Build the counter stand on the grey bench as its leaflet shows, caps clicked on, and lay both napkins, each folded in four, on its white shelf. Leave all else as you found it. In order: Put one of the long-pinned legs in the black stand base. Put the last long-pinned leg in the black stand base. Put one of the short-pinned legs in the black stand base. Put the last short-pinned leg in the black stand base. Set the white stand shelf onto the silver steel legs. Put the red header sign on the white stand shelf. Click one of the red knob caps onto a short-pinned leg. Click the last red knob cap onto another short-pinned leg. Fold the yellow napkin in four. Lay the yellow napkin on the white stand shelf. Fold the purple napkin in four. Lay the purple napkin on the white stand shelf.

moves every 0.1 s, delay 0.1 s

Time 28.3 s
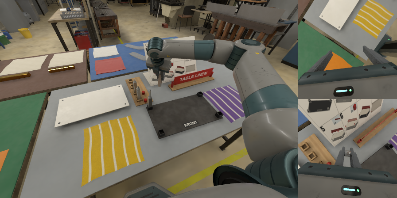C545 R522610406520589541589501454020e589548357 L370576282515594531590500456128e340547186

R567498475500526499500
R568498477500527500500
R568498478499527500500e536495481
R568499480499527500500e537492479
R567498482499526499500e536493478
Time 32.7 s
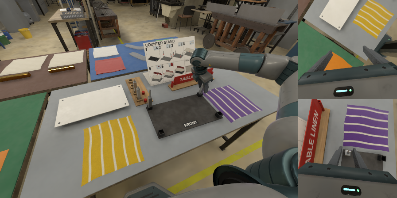C545 R590623395544589515533500405044e628552334 L370576282515594531590500456128e339547186

hold
hold
R499486498e499492500
R496472497
R489458494500498501500
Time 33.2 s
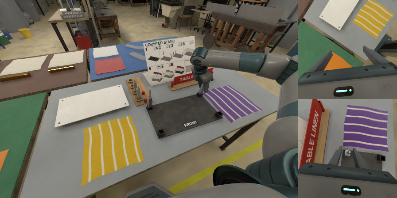C545 R589621395543589515533500405044e628551334 L370576282515594531590500456128e339547186

R479456490499496501500
R465473484499491501500
R452495479498487501500
R443509477498482502500e480501517
R439512478497479503500e476499519
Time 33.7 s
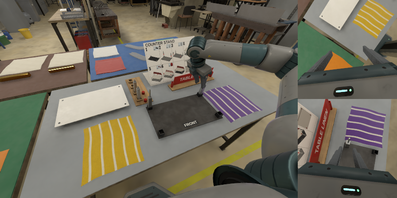C545 R576609389540590519544500410044e625547337 L370576282515594531590500456128e339547187

R437508480496476503500
R435504482496474503500
R434498485496472503500
R433495487495471503500e464495522
R433491490494469502500e463490521
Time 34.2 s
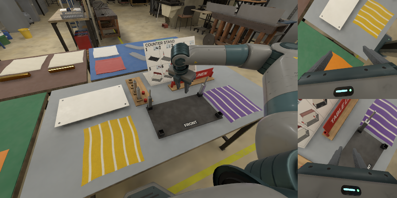C545 R544612381526592528577497437044e611546347 L370577282515594531590500456128e339547186

R433487492494468503500
R434484493495467503500
R434480495495466503500
R435478496494466502500
R436476497494466502500
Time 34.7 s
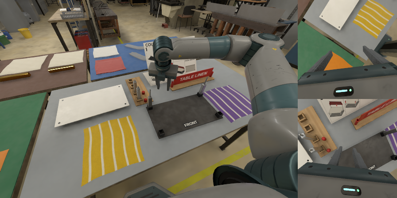C545 R518606378511595529597496477044e597542354 L370576282515594531590500456128e340547187

R437475497494465503500e462488511
R439474498494466503500e463486509
R447476499495470503500e467488507
R458480499496475502500e470494506
R475487499498484502500
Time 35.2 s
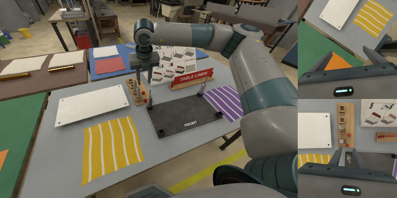C545 R491595377495598521596499527044e580536358 L370576282515594531590500456128e340547186

hold
hold
R501499500
hold
hold
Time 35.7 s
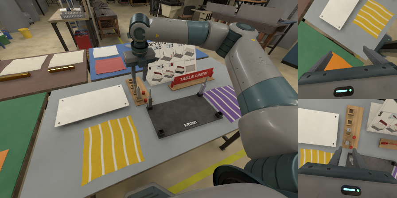C545 R486593377492598519593500537044e576536359 L370576282515594531590500456128e340547186

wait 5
R502500499
hold
hold
R502499499
hold
hold
R499510504
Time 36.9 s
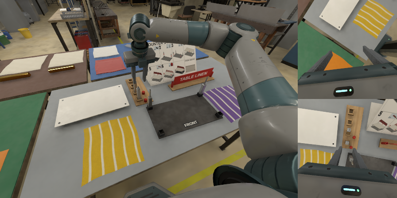C545 R487593377492598519593500537044e577536359 L370576282515594531590500456128e340547186

R497523508
R495540512
R494549515
R495553513
R496550511
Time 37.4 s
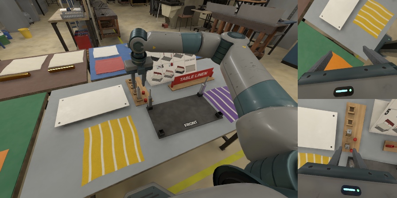C545 R484607382492598519593500537044e575543360 L370576282515594531590500456128e340547186

R498543507
R499535505e495519501
R500522502e496509501
Re498504500
hold
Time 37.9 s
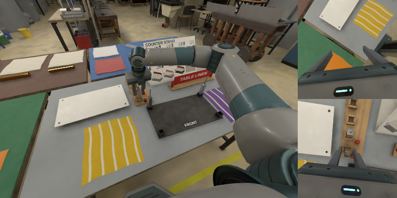C545 R483623385492598519593500537044e573552361 L370576282515594531590500456128e340547186

R501499499500500500460
R501499499500500500460
R501499499500499500460
R501499500500500500481
hold
hold
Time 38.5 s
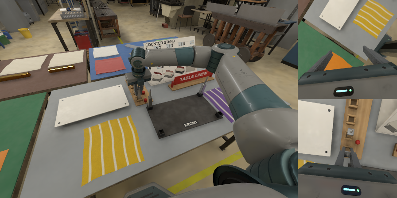C545 R483624385492598519593500537020e573553361 L370576282515594531590500456128e340547186

hold
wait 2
R501486499
R504473499500499500500
R516464498500494500500
R531465495500489500500
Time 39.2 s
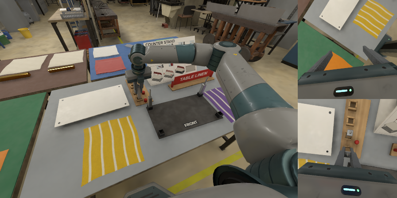C545 R484618385492598519593500538020e573551361 L370576282515594531590500456128e340547186

R547475493500484500500
R558486491500481500500
R563495489500479500500
R564498488499478500500e565500473
R563498486499478500500
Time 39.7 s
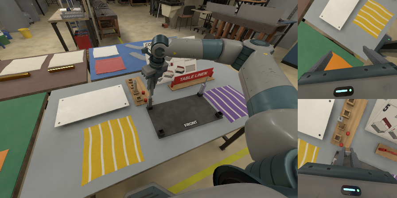C545 R505611382487598517580500561020e594547355 L370576282515594531590500456128e339547186

R563498486499478500500
R563498484500478500500
R563499483500478500500
R563498483500478500500
R563499482499479499500
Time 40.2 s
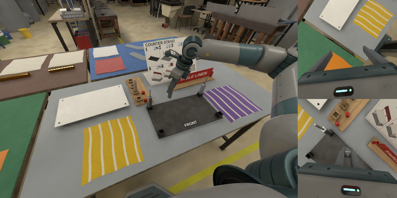C545 R533610376482598512555500584020e622548339 L370576282515594531590500456128e339547186

R562498482499479499500
R562498481500478499500
R562499480500478500500
R562499479500478500500
R562499479499478500500
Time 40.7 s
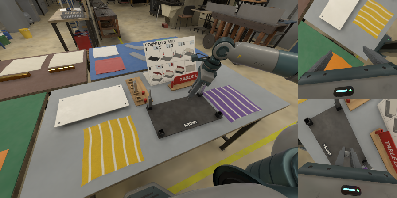C545 R560610368479598505525500597020e642550318 L370576282515594531590500456128e339547187

R562498480500478499500
R562499480500478499500
R562499479500478499500
R562499478500478500500
R560499479500479500500
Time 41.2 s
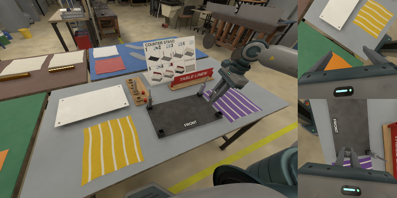C545 R587610359479598498491500600020e655551297 L370576282515594531590500456128e339547187

R553499481500481499500e511502469
R543499485499485499500e508503477
R526499491499490499500e504502488
Re502500496
R503499498
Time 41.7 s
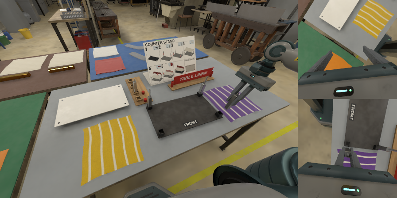C545 R606609353480598493468500595020e659551283 L370576282515594531590500456128e339548187

hold
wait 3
R499499499
R498498499
hold
hold
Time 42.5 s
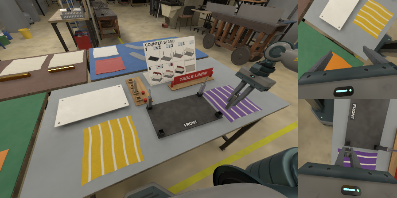C545 R607610353480598492467501595020e659551283 L370576282515594531590500456128e339547187

R500499499
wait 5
R491501496
R483504494
R479510493
R481514494
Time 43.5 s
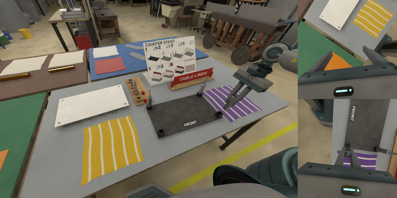C545 R603611352480598493467501595020e659551284 L370576282515594531590500456128e339547187

R488515496
R494513497
R499511498
R500510499
R500506499
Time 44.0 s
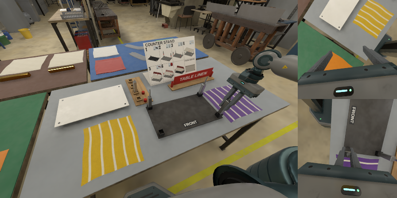C545 R599617351480598492467501595020e659551285 L370576282515594531590500456128e339547187

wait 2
R500499499
hold
R500500499
R500504499
R500509499
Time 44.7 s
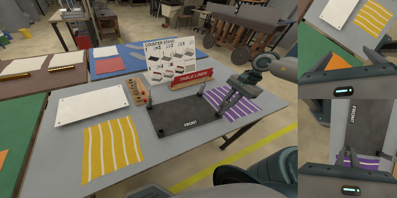C545 R599619351480598493467501595020e659551285 L370576282515594531590500456128e339547187

R500512499
R500513499501500500524
R500509499
hold
hold
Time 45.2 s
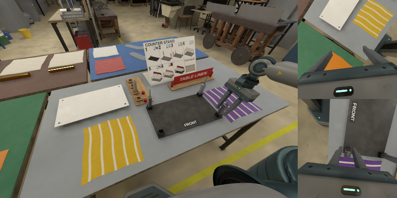C545 R599624351480598493467500595044e659551285 L370576282515594531590500456128e339547187

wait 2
R502486500
R503472500
R502454498
R497445495
R485443493499500500500
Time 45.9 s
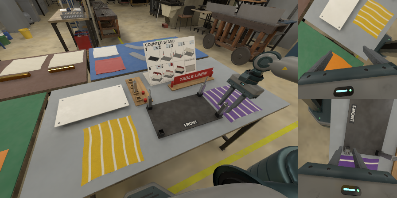C545 R599616351480598494468500595044e659551284 L370576282515594531590500456128e339547187

R471449495499500501500
R457462503498500502500
R447475512498499503500
R441486520498499504500
R440493525499499504500e474493554 Le500500499
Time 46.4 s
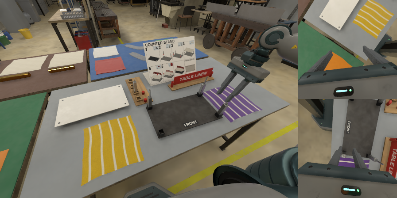C545 R586596351479597492468500595044e655550295 L370576282515594531590500456128e339547187

R440496526499499504500
R441497527499499504500
R441498527499500504500
R441498528499500504500
R441498528499500504500
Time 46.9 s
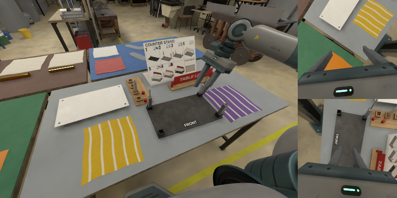C545 R560594363474596489466501594044e643547318 L370576282515594531590500456128e339547187

R441498527499499505500
R441498527500499505500
R441497527500499504500e456496539
R441497527500500504500e454495537
R441498527499500504500
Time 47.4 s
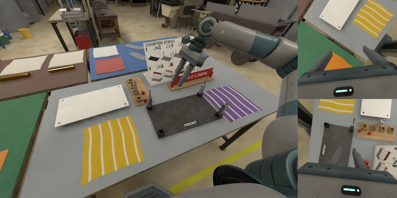C545 R534594375468594487465501594044e624546337 L370576282515594531590500456128e339547187

R441498528500500504500
R442498528500500504500
R442498528500500505500
R442498527499500505500
R442498527499499504500
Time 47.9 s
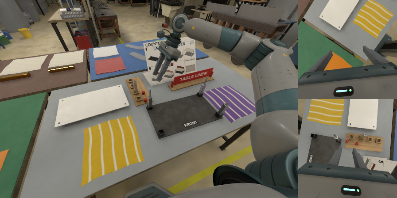C545 R507593388463592485464501593044e602546352 L370576282515594531590500456128e339547186

R443498527500499504500
R450498524
R461498519501500503500e458498511
R477498512
hold
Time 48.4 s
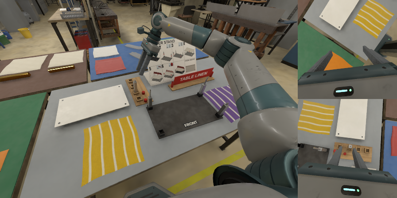C545 R484593398459590483463501593044e579546360 L370576282515594531590500456128e340547186

hold
hold
hold
hold
R501499499
R502499499
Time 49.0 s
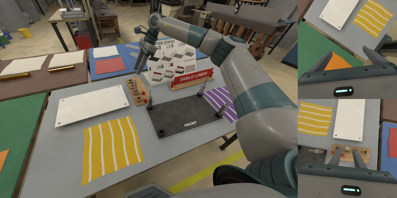C545 R481593400458589483463500593044e577546360 L370577282515594531590500456128e340547186

hold
hold
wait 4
R497510498
R493523497
R488540496
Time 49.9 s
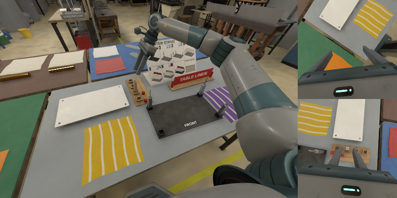C545 R480595400458589484463500593044e577546360 L370577282515594531590500456128e340547186

R486550496
R487553495
R490550496
R493543496500500501500
R495535497
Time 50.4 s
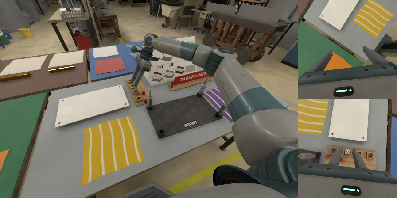C545 R475616398458589483463500593044e573557361 L370577282515594531590500456128e340547186

R498522498
hold
hold
R502499499500500500460
R502499499500500500460
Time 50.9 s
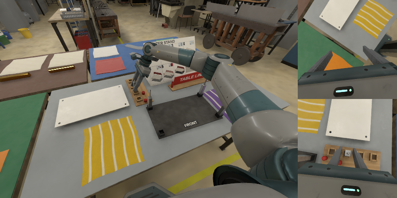C545 R473624398457589483463500593044e572562360 L370577282515594531590500456128e340547186

R501499500500500500468
hold
hold
hold
R501487499
R501474497500498500500
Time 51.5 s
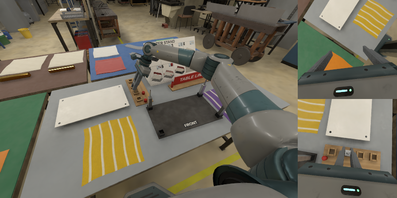C545 R473623398458589483463500593020e572562361 L370577282515594531590500456128e340547186

R500462485500493500500e498480502
R500459470500486500500e500480501
R501468452500477500500e500483501
R504479441500471500500e501493500
R509489435499466500500e500499500
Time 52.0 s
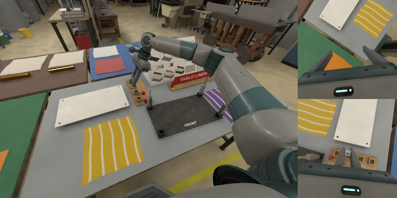C545 R473610389461589478450500587020e573555361 L370577282515594531590500456128e340547186

R514492435499465500500e500502500
R521494437499464500500e501502500
R528496439499463500500e505502499
R535497442499463500500e506501499
R540499445499463500500
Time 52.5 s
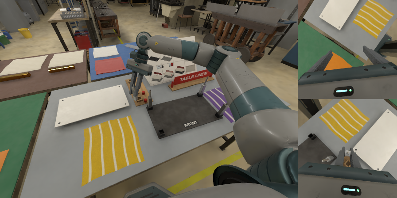C545 R480607362477589461413499550020e576555360 L370577282515594531590500456128e340547186

R545501449499464499500
R548503452499464499500
R552504456499465499500
R553505460499467499500
R548505467499472499500e519502495
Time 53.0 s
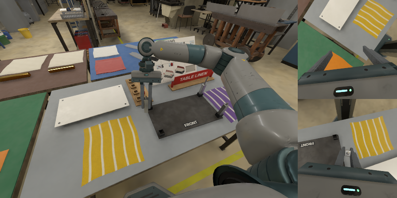C545 R499607340501589455400500498020e582556359 L370576282515594531590500456128e340547186

R539504475499478500500
R525502485499486500500
hold
hold
hold
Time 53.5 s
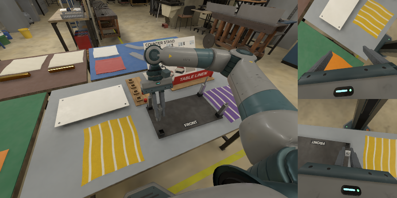C545 R513609330514589457405500468020e588557357 L370576282515594531590500456128e339547187

hold
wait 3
R505501488
R508503477
R511508467
R511512466
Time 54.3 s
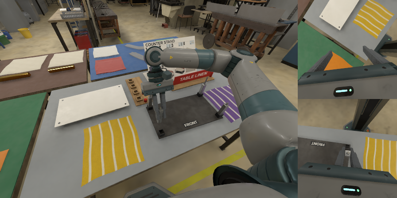C545 R514610327515589457405500468020e589557357 L370576282515594531590500456128e340547186

R508514475
R505514487
R502513496
R501512499
R501508500
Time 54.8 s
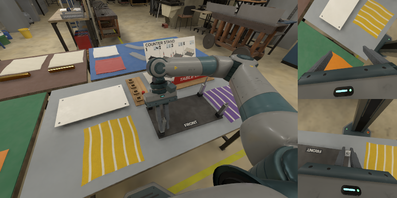C545 R517615318515589457405500468020e592562356 L370576282515594531590500456128e340547187

hold
hold
hold
R501504499
R501509499e498502500
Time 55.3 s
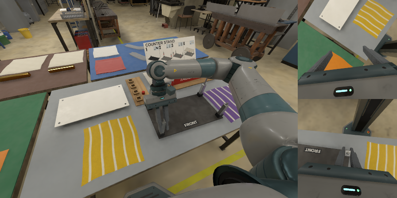C545 R517618318515589457405500468020e592563356 L370576282515594531590500456128e340547187

R501513499
R501513499500500500524
R501510499
hold
hold
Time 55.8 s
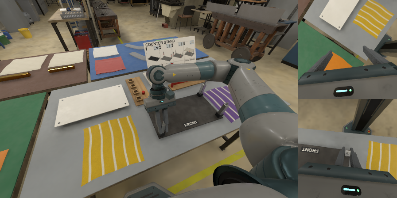C545 R517623318515589457405500468020e592565355 L370576282515594531590500456128e340547187

hold
hold
hold
hold
R501486502 L501502504499498499460
R500472505500501500497 L500504510498497498460
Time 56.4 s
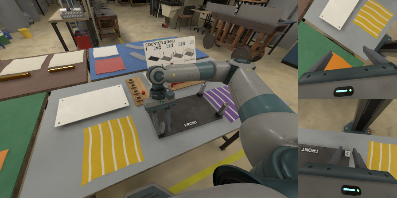C545 R517623318515589457405500468044e592565356 L370576282515594531590500456123e340547187

R498457514501506499500 L499507515497495497460
R496451523501512497500 L498508517497494497460
R494453536501521494500e502468501 L497510520496493496464e497504515
R493460546502529492500e502470501 L497512523495492495500e493506529
R492465552502534491500e502473499 L497513526495492495500e493508533
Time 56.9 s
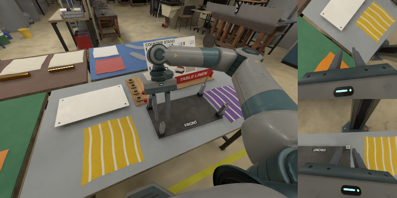C545 R515605328511589456401505485041e592555356 L369580289518594527593493464041e338549194

R492468554503536491500e500476500 L497514527495491495500e495512535
R491468555503536491500e496476500 L496513527495491495500e497510532
R491468555503536491500e493476501 L496513526495491494500
R491469555504536491500 L497513526495491494500
R492469555504536491500 L497513527496491494500
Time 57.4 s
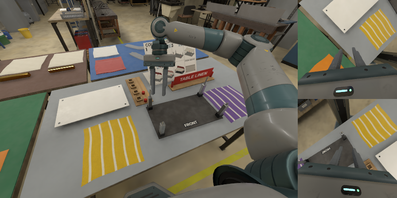C545 R510589355498590456412519544041e591542356 L366587302524595522596480479041e335553210

R491473552503536491500 L497514528496491494500
R489478549502536491500 L496513528496491494500
R486486543500536492500 L496513528496490494500
R482494537498536492500 L497513527496490494500
R479501531497536493500e480493504 L497513527496491494500
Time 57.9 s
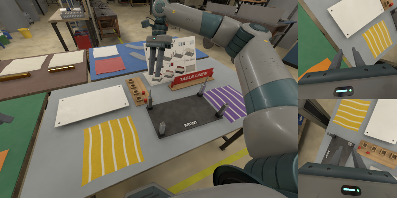C545 R505581374489591461447528580041e585536357 L365593314530593519595471493041e335556219

R477508526496536494500 L497513527496491494500
R475514521494536495500 L496513528496491494500
R474519517493536495500 L497512528496491494500
R472523514492536496500 L497512528497491494500
R471525512492536496500 L497513528497491494500
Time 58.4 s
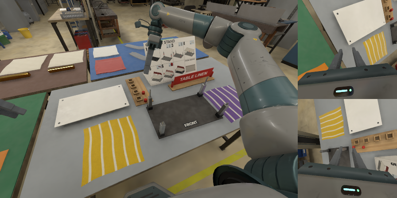C545 R494586385476589462499539592041e578535358 L363599326537591517592461508041e337560231

R470526510492536497500 L497513528497490494500
R470527510492536497500 L497513528497490494500
R471528510492536498500 L497513528497491494500
R471528511491536498500 L497512527498491494500
R472528511491536498500e494511502 L497511526498492494500
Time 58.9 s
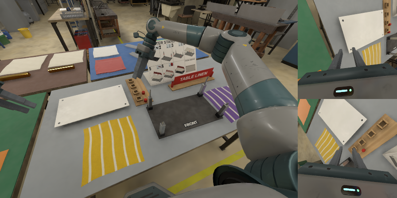C545 R480598389461586468548549573041e575541360 L361605339544588518585453523041e339564242

R472527511492535497500e491508502 L498510523498492494500
R476524509493531498500e492507502 L498507519498494496500
R480519507494525498500e492506501 L499505513499495497500
R489511505497516499500 L500502508
hold
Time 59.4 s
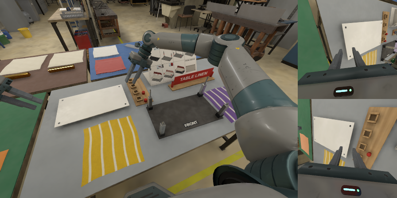C546 R469609394452585478577553536041e573544360 L359610348549585520578447533041e342567251

hold
L501498499
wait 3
R501499499
hold
hold
R496507497 L506506501
R491516495 L512515504
